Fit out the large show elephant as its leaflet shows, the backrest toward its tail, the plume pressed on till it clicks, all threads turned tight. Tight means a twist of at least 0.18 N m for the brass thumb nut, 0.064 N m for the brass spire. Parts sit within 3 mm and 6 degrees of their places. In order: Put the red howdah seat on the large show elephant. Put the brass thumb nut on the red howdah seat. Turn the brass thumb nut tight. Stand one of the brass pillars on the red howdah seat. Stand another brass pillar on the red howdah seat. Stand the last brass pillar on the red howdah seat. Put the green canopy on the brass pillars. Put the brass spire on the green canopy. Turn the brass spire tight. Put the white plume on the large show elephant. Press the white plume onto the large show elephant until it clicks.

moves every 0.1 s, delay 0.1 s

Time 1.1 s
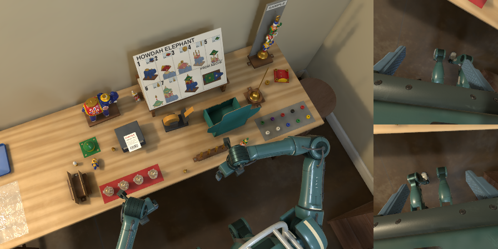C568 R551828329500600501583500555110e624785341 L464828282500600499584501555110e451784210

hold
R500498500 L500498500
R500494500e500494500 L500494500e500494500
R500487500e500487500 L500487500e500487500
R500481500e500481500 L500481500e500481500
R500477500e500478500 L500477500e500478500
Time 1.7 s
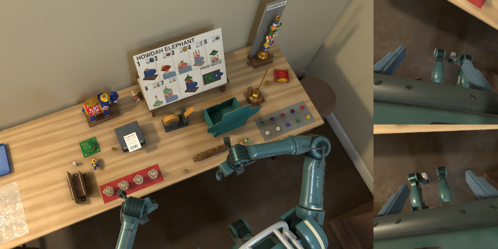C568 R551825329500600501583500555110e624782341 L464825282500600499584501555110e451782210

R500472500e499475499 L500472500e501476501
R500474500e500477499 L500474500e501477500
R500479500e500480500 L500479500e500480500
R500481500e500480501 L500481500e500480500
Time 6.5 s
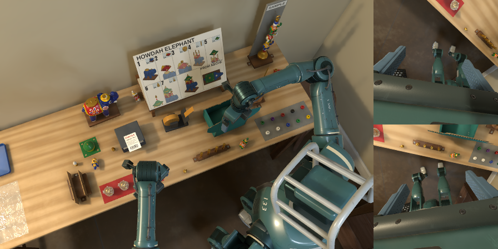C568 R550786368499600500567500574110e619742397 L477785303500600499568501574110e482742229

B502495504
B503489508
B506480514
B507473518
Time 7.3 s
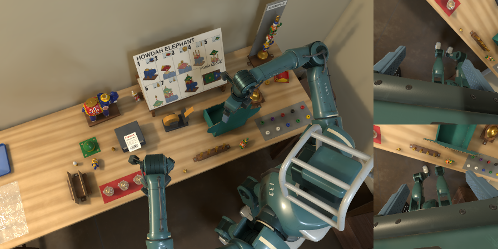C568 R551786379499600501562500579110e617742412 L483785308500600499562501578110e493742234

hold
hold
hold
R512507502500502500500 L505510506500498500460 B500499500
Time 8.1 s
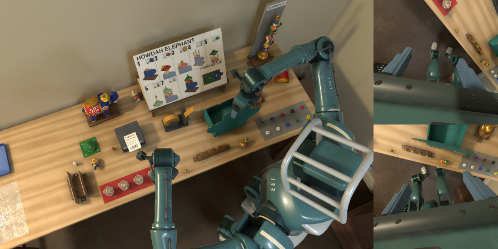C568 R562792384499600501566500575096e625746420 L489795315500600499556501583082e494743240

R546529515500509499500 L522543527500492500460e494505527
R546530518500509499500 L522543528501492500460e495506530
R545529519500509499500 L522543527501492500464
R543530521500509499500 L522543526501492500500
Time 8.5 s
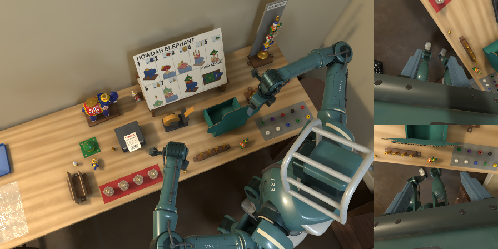C568 R581804391499600500575500566092e646756422 L497814327500600499546501589046e492746252

R542530523500510500500 L522543527501492500500
R541531525500510500500 L521543527500492499500
R539530527500510500500 L521542527500492499500
R537531529500510499500 L521543527501492500500e504517539
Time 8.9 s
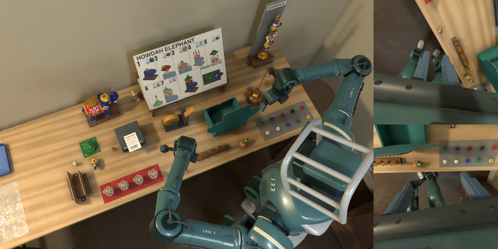C568 R599817400499600500584501555092e670769416 L507831338500600499535501594024e490752267

R535531531500510499500 L522543527501492500500
R533531532500510499500e531515473 L522542527501492500500
R532531534500510500500e526513475 L522543527501492500500
R529531537501510500500e519510480 L521543526500492500500
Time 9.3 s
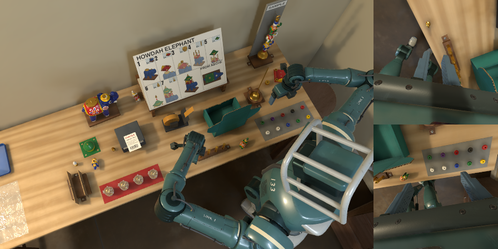C568 R613830413500600500591500542092e686776404 L516849349500600500524500597024e493761283

R528531538501510500500 L520541525500492500500
R524530540500509500500 L517533521501494500500
R523531541500510500500 L512524515501496500500
R520530543501510500500 L506512508
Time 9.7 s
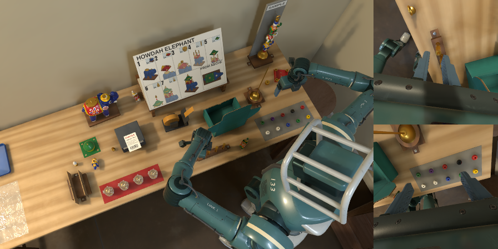C568 R625843430500600500596500530092e692779398 L524865358501600500514500599024e498772297

R518529543501509500500 L502504503
R515529545500509500500
R513529546500510500500
R511529547501510500500
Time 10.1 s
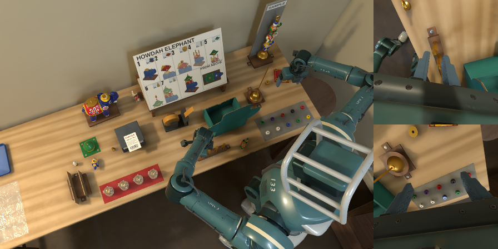C568 R633856448500600499599500516092e689777402 L525867360500600500513500599024e500775300

R509528547501509500500
R507527548500509501500
R505526547500508501500
R502521540501507501500
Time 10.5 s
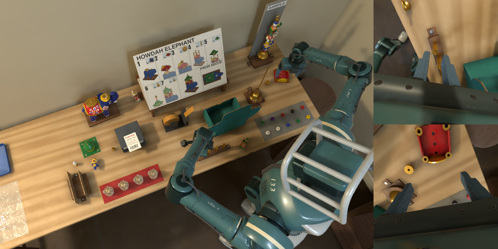C568 R637868468500600499600500503092e675775413 L525867360500600500513500599024e500775299

R500516529501505500500
R499508515
R498503506
hold
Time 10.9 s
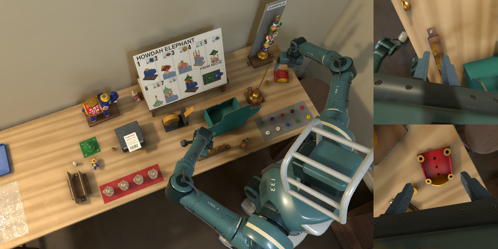C568 R638873478501600500600499497092e662777420 L524867360500600500513500599024e500775299

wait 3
R499500500
hold
R499500500
hold
hold
R502511501 L501510499500499501500
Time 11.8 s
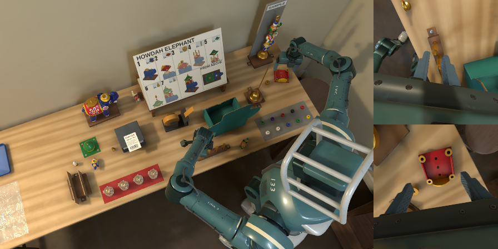C568 R638873478500600500600500497092e661777420 L525867360500600500513500599024e500775299

R504523502500500501500 L502520499
R504531503 L502527499
R503531503500499501500 L501526500e506514507
R502527501 L500523500e506513507
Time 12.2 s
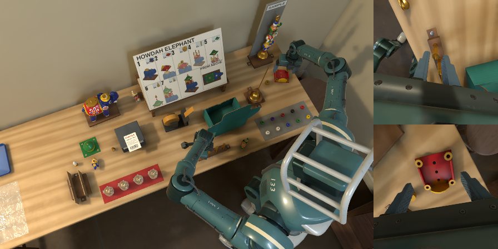C568 R639881479500600500600500497092e657782421 L525874360500600500512500599024e501779301

R501521500500500500472 L500518500500500500482
R500512500 L500511500
R499506500 L500505500
hold
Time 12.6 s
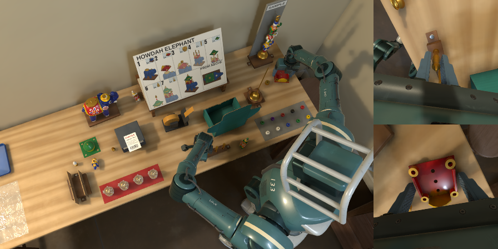C568 R639890479500600500600500498080e651789421 L525882359500600500512500599014e503784302

hold
hold
hold
R500488500 L500489499
R499474499500501500500e520481498 L499477495
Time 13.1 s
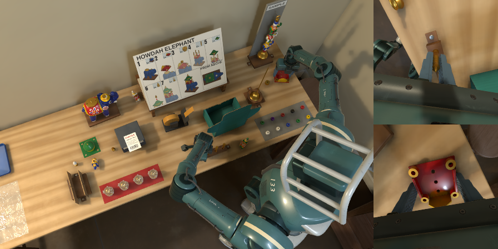C568 R639890479500600500600500498074e651789421 L525882359500600500513500599012e503784302

R497458497500503500500 L495469486
R493450495500506500500 L491468475
R490447493500509500500 L487468467
R488448491499511500500 L486470464
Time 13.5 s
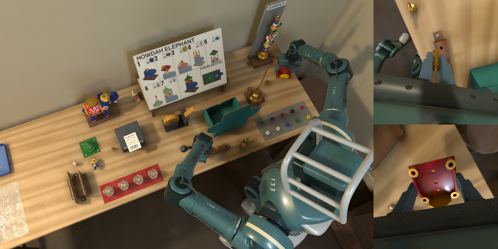C568 R638876478499600500600501494074e662779419 L523871354499600500512500599012e498775296

R486450489499512500500 L489476468e487475469
R484450488499513499500 L492483477
R483451488500515499500 L496492488
R482451487500516500500 L499497496
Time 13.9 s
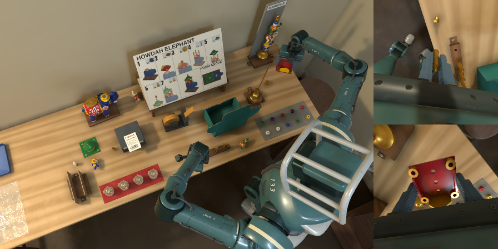C568 R632854474500600500597500476074e672775415 L519860341500600500512500599012e492766283

R480452486499517500500
R480453485499517500500
R479456485499517500500
R479458485499518500500
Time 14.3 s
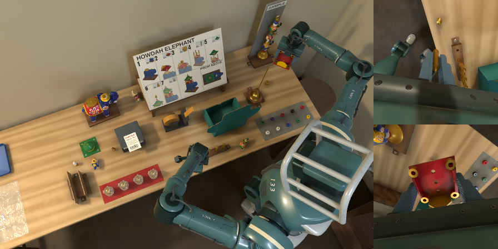C568 R624834468500600500589500454074e675773413 L519860340500600500512500599012e492765282

R479460485499518500500
R479462485500518499500
R479465485500518499500e490491505
R479468485500518500500e489489504
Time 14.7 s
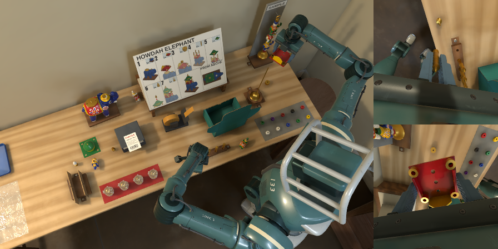C568 R615817462500600500574500432074e673771414 L519860340500600500512500599012e492765282

R479474485499518500500
R479478486499518500500
R479485486500518500500
R480491486500517500500
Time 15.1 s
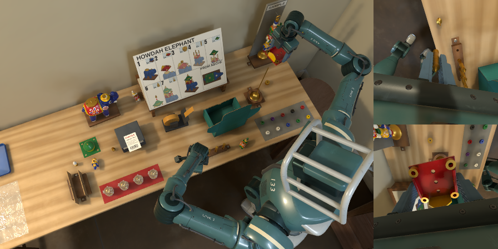C568 R606806456500600500553500415074e668767417 L519860340500600500512500599012e492765283

R483500488500515500500
R487506491500511500500
R493506495500506500500
hold
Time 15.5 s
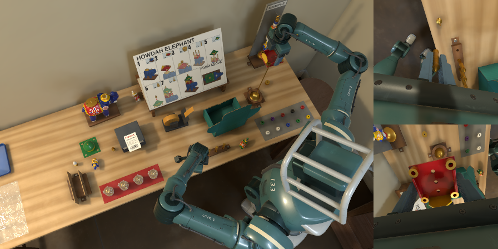C568 R599805451500600501534501406074e665766418 L519860340500600500512500599012e492765283

hold
R500500500
B501501501
B504505505
B511512512
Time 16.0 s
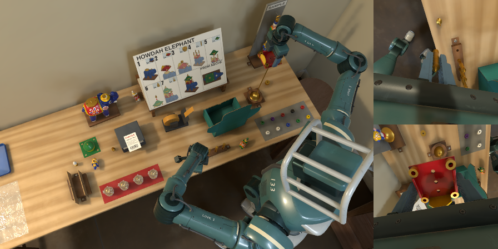C568 R598806451499600500533501405074e665766418 L518860340500600500512500599012e492765283

B519521520
R497499499 B524528526
L498501499 B526531529
B525530528
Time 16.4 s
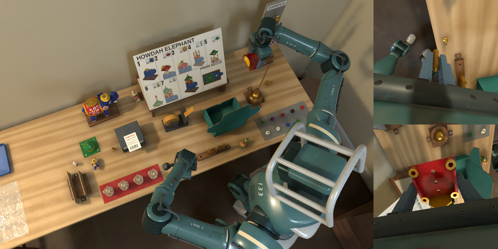C568 R576806447500600500538500408074e648766419 L504860332500600500506500600012e482765274

B522525524
B516518518
B509509509
B506506506
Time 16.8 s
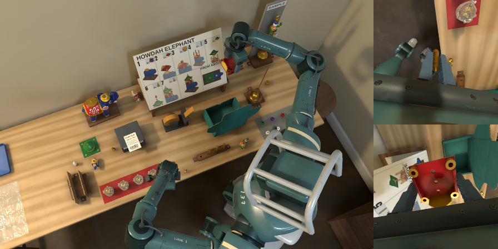C568 R554806442500600500544500410074e625766418 L489860322500600500500500600012e470765262

B512510511
B522518521
B531526529
B534530532
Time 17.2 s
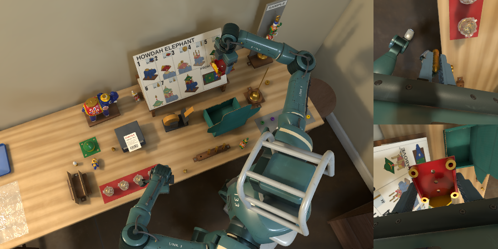C568 R540806439499600500548501412074e615766418 L480859317500600500496500600012e465765257

B533529531
B526523524
B517514515
B508506507
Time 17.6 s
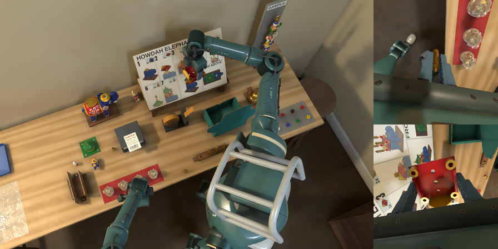C568 R511806431500600500555500416074e586766417 L461860304500600500487500599012e451765243

B511507510
B523515520
B536524531
B542528535
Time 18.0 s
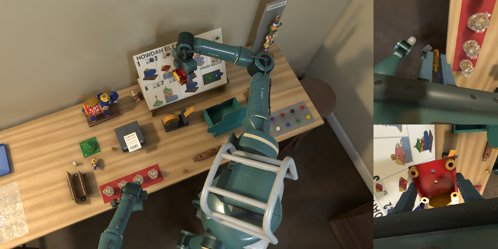C568 R498806428499600500558501419074e574766416 L453859299499600500483500599012e445765238

B540527533
B531521525
B516511513
B505503504
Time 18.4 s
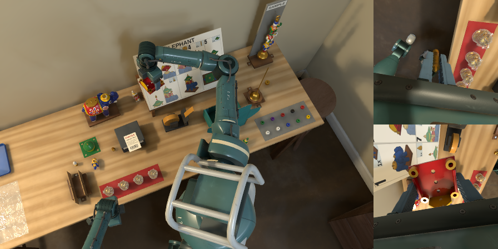C568 R466806418500600500565500424074e543766413 L433860285500600500475500597012e431765223

B501500502
B504502504
B507503506
B508504506
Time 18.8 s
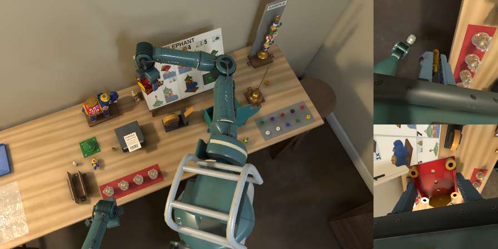C568 R464806417499600500566501425074e539766412 L432860284500600500474500597012e429765221

B506503505
hold
hold
hold
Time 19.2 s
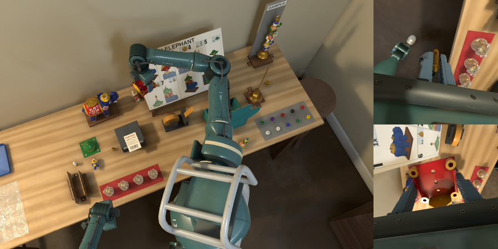C568 R460806416500600500567500425074e534766412 L430860283500600500473500596012e427765219

hold
hold
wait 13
B502502499
B507507496
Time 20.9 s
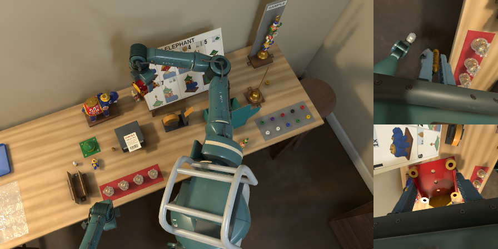C568 R460806416499600500567501425074e534766412 L430860283500600500473500596012e427765219

B516515492
B523522489
B524524489
B520520491
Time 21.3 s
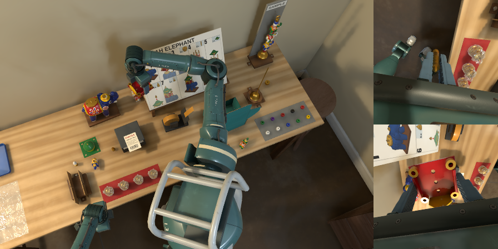C568 R455806413499600500565501424074e530766408 L422860281500600500475500597012e420765218

B511510495
B507506496
B512509494
B522517490
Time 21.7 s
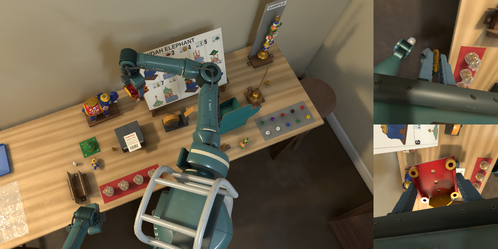C568 R452806411499600500563501423074e525766404 L416860279500600500477500597012e411765216

B528522488
B525521489
B516513493
B508507496
